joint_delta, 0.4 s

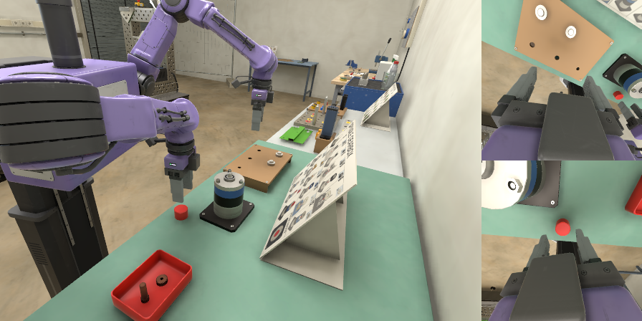R joints 110 25 72 124 75 87 -109, 333 -22 88, 0 0 -100, -2 -100 0, 55. L joints 160 20 3 103 -4 -70 28, 491 310 197, 0 0 -100, 0 -100 0, 94. Torso joints 741. Base. Camera 562 -557 488, -12 88 -46, 98 17 7

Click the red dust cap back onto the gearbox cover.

R474486457508465452412500 B500500500
